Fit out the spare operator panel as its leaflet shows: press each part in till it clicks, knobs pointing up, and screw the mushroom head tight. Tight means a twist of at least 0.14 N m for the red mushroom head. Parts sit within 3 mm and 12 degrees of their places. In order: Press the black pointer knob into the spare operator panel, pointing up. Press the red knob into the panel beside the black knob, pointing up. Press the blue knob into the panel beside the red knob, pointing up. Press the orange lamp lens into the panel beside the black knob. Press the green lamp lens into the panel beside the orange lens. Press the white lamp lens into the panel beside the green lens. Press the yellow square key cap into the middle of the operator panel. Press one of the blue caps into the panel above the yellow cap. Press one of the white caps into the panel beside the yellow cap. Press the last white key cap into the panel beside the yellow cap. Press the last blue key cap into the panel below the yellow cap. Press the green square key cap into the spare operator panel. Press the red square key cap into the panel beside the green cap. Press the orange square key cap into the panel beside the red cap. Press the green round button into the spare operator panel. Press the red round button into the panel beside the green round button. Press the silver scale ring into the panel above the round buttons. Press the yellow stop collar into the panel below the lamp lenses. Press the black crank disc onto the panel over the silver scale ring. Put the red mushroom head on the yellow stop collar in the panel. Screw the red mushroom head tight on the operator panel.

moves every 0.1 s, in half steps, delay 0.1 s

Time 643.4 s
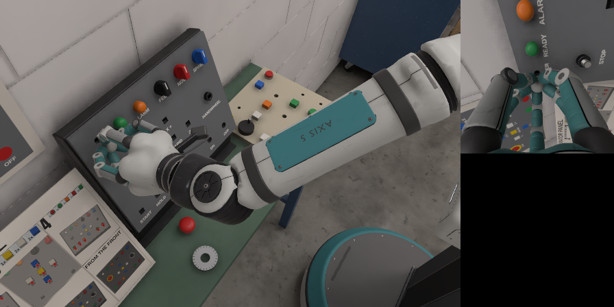C556 R455633341424537554462542418016t500485646i515495646m510513646r490513645l485495645e590560330

hold
hold
R497502503
R492504508
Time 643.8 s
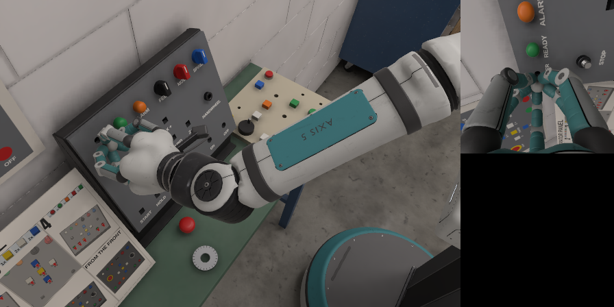C556 R455632341424537554462542418016t500485646i515495646m510513646r490513645l485495645e590560330

R489506511
R489504511
R492502508
R494502507
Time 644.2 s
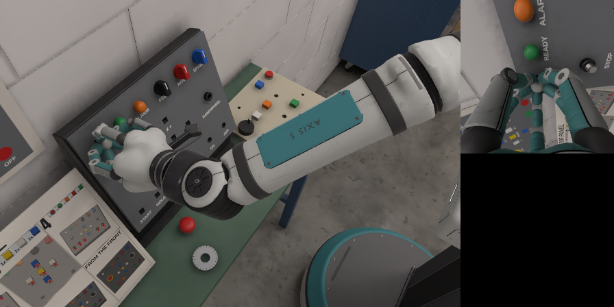C556 R452634343425538554462542418016t500485646i515495646m510513646r490513645l485495645e588562331

R494502507
R493502509
R492504508
R493502509
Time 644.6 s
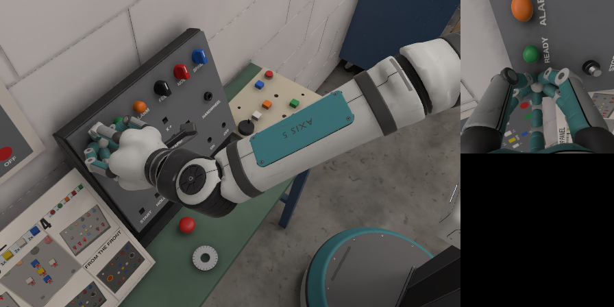C556 R450635344425537554462542418016t500484646i515495645m510513646r490513645l485495645e586564331

R496502505
R496502505
R496502505
hold
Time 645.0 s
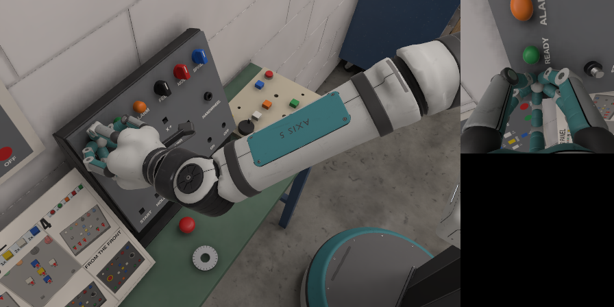C556 R450635345424537554462542418016t500484646i515495645m510513645r490513645l485495645e585565331

hold
R501500502
R504498499
R506498500
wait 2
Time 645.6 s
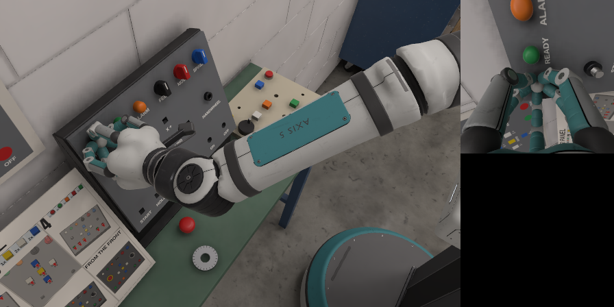C556 R450635345425537554462542418016t500484646i515495645m510513645r490513645l485495645e586564331

R504498501t500508496i491503496m495491495r506493496l509502496
Rt500501500i499500500m500499500r500499500l501500500
Rt500499500i501500500m500501500r500501500l499500500
Rr500500499
R501498502t500499499i501500499m500500499r500500499l500500499
Rm501501499r500501499l500500499
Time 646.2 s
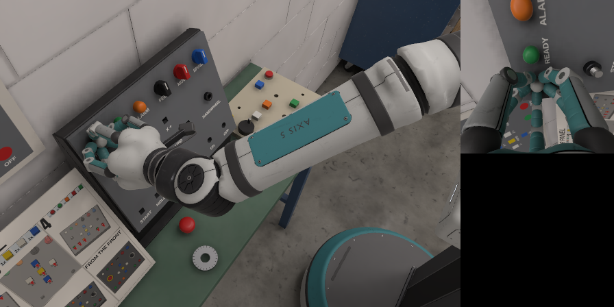C556 R450635345424537554462542418020t500482646i517494646m511515646r489514646l483494646e586564331

Rt500497500i503499500m502502500r499502500l498499500
R506496500t500498500i501500500l498499500
R520488489498500499500t500494500i504499500m503504500r497504500l495498500
R538480482t500495500i505499500m502504500r497504500l495498500
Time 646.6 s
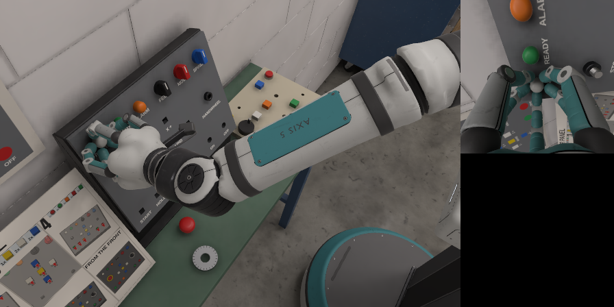C556 R450635345425538554462542418024t500480646i518494646m512516646r488516646l481493646e586564331

R565474491495500495500t500496501i505499501m502503501r498504501
R582474510490500491500m501502501l497500501
R587476539485500487500
R585484561483502485500
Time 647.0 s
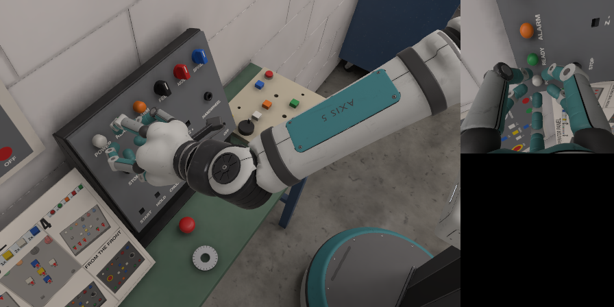C556 R467631346427546550465538415034t500475647i523493646m514520646r486520646l476492646e599550334

R579490574484502483500
R576494579482502483500
R573496582480502482500
R570498584480502482500
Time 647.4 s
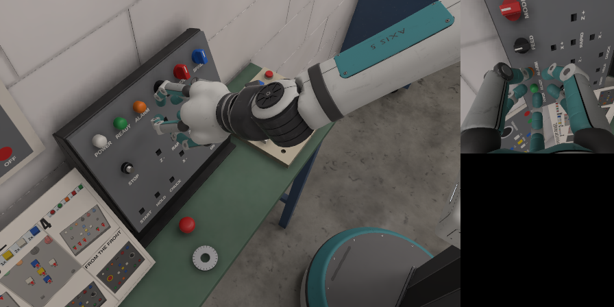C556 R481630360433559545468532411034t500475647i523492646m514520646r486520646l476492647e609542341

R566500585481500480500
R561504585481500480500
R555506586481502480500
R551508585481502480500
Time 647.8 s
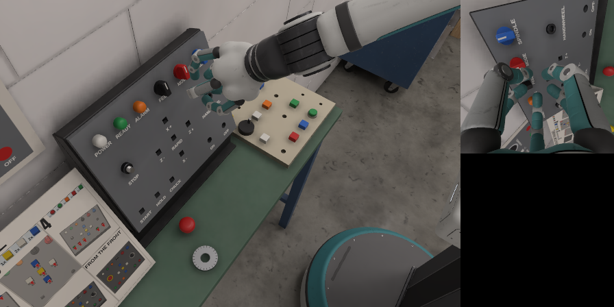C556 R496631381444575534472522407034t500475647i523492646m514520646r486520646l476492647e621536350

R551512587478502481500
R552518589479500480500
R547524592479500480500
R543530591479500480500
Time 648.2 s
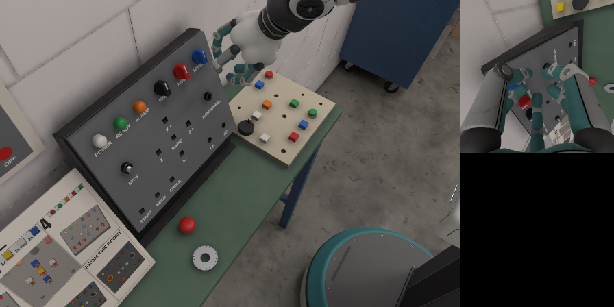C556 R506635398454586524473512404034t500475647i523492646m514520646r486520646l476492647e622536356

R536540589479500480500
R528554585479500480500
R517570573480502482500
R506582560482502483500
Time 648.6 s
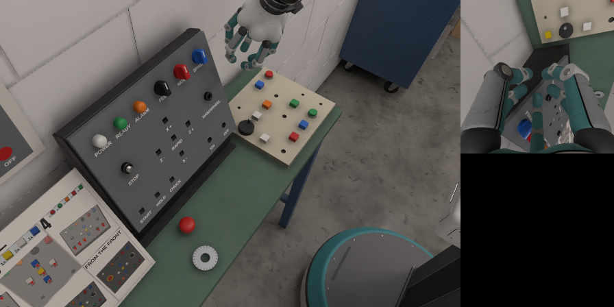C556 R512646416468594509474500403034t500475647i523492646m514520646r486520646l476492647e615541367

R495592540482500483500
R488600522481500484500
R483602508483502485500
R484600500485502486500
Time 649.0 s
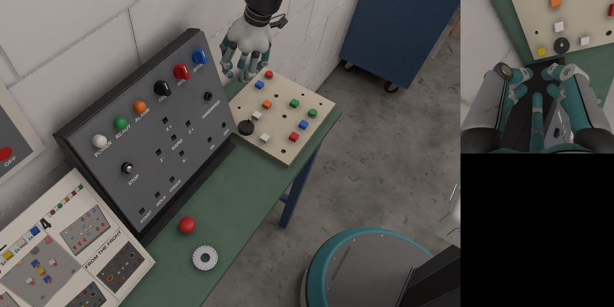C556 R511667424481598495473490404034t500475647i523492646m514520646r486520646l476492647e601555379

R486596492489500489500
R488590490490500491500
R492572492493500496500
R496554493
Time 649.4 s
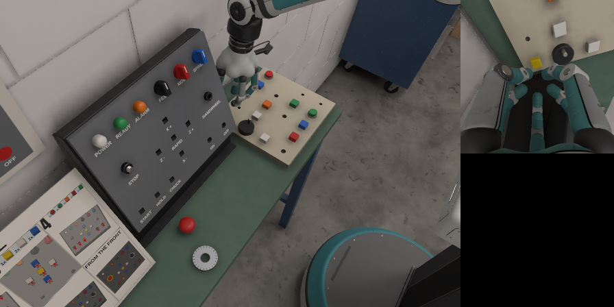C556 R507688422490599486471484406034t500475647i523492646m514520646r486520646l476492647e589571386

R499530496
R501510498
hold
hold
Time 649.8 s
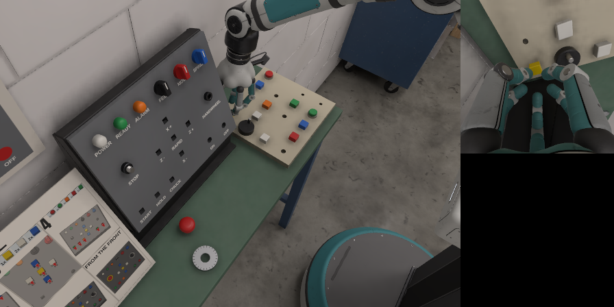C556 R506694421490598486471483406034t500475647i523492646m514520646r486520646l476492647e587576387

R504514501
R504530501
R502538501
R502536501
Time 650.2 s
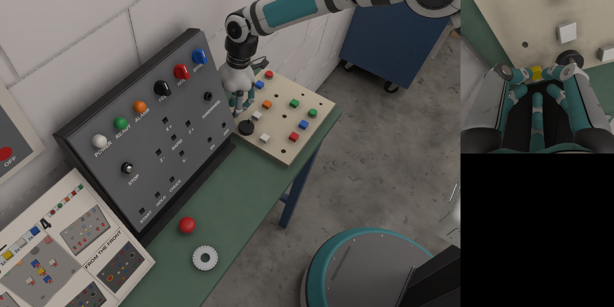C556 R506700421490598486471483406034t500475647i523492646m514520646r486520646l476492647e585580388

R504528501
R504518499
hold
Rt500499500
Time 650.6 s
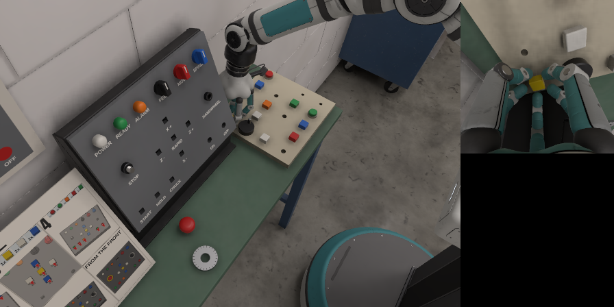C556 R506704421490598486471483406033t500475647i523492646m514520646r486520646l476492647e584582388

R502500501501500498500
hold
hold
Rt500501500i499500500m499499500r501499500l502500500
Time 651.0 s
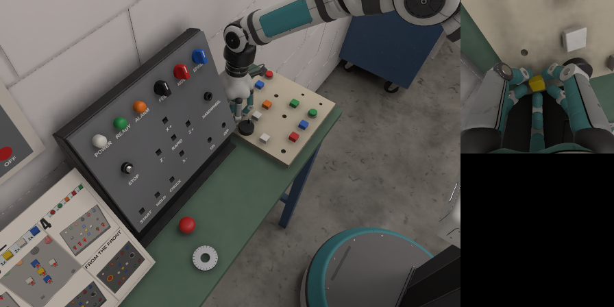C556 R506705421491599486471484406033t500476646i523492646m514520646r486520647l476492647e584583388

Rt500504500i495501500m497496500r503496500l505501500
Rt500508500i492502500m495493500r505493500l508502500
Rt500505501i495502500m497496500r503496500l505502500
Rt500504501i495502500m497496500r503495500l505502500
Rt500502499i496502498m498497498r502496498l504502498
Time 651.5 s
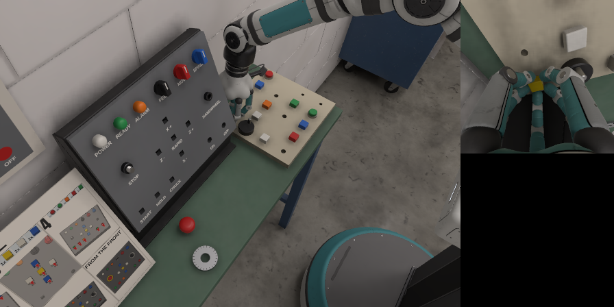C556 R506705421491599486471484406022t500482647i519494647m511516647r489516647l481494647e584583388

Rt500507495i488504493m493490493r507489493l512504493
Rt500512492i481506488m488484488r512483488l519506488
Rt500514492i479506487m487483488r513482487l521507487
Ri481504489m487486489r512483488l521507487
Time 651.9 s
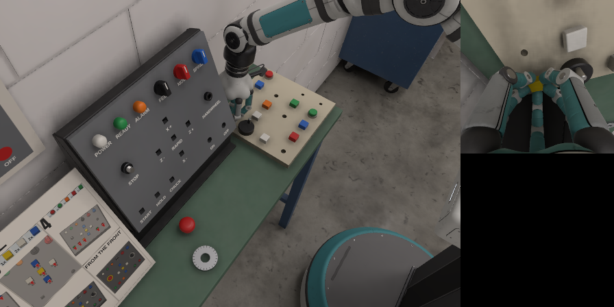C556 R506705421491599486471484406018t500483646i516496646m510513645r490514646l482494646e584583388

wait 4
R502496499i482503490m487487490
hold
hold
Ri482502490m487488490r511483488
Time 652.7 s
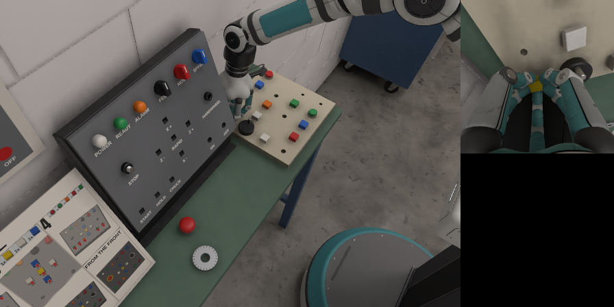C556 R506705421490599486471484406018t500483646i516496646m510512645r490514646l482494646e584583388

hold
R504494501
R504476501
R504452501i481501489m486488490
R510428503
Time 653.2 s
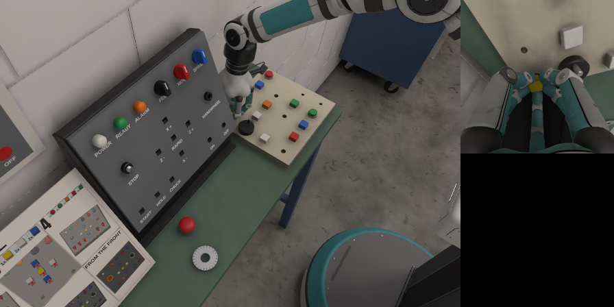C556 R506701421490599486471484406018t500483646i516495646m510512645r490514646l482494646e584581388

R520412503
R529402502
R534398497
R536398489
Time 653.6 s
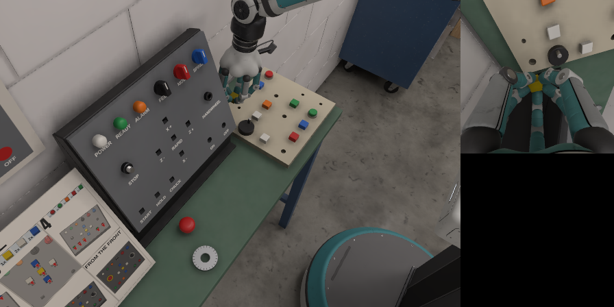C556 R511682421490599486471484406017t500483646i516495646m510512645r490514646l482494647e591569385

R537400479t500514492i481500489m486489490
R538404467
R536408454
R529418440
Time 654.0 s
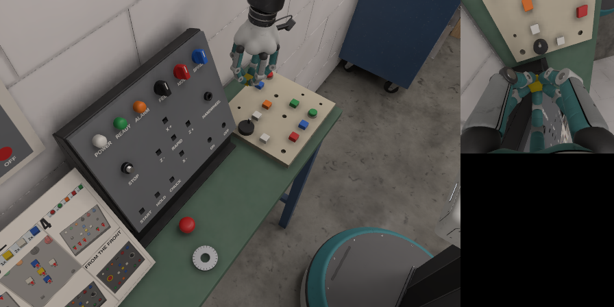C556 R518661415490599486471484406017t500483646i516495646m510512645r490514646l482494647e602554379

R522428427500500500500i482499490m486490491l522508486
R513444416503500505500
R506458410509500513500
R499472415515500521500
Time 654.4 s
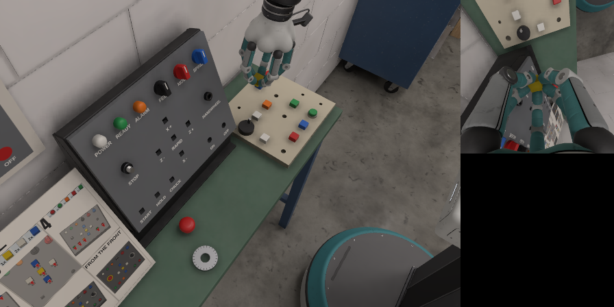C556 R522647399487598489471485405017t500483646i516495646m510512645r490514646l482494647e612543368

R494482426520502526500
R489492435522502527500
R486498438521500529500
R484504444521500529500m485491491l522507486
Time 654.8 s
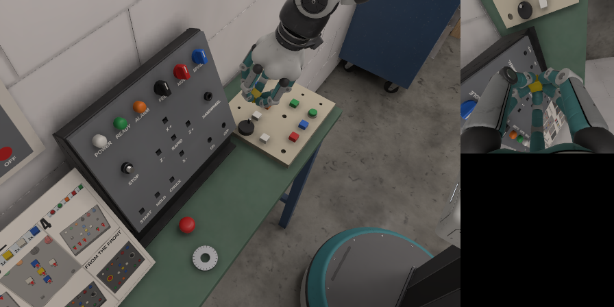C556 R519644383468595504472495404017t500483646i516495646m510512645r490514646l482494647e624536357

R483506450521502529500
R485504458518502524500
R488504470514500518500
R489504478510500515500i482498491m486492492
